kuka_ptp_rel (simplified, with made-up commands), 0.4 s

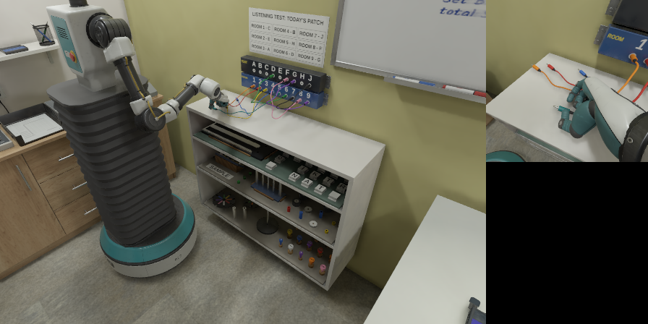R joints -6 24 114 43 -62 13, 427 -227 875, 3 45 -89, 100 6 6, 8, tips 18 31 106, 18 64 107, 7 43 74, -10 40 66, -21 39 60. Torso joints 413. Base. Camera -515 -1324 1549, 58 56 -58, 68 -73 -3

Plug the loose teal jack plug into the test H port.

PTP_REL {A1 -0.03, A2 -0.73, A3 -1.36, A4 -0.26, A5 1.09, A6 -1.52}
GRIP(7.7)
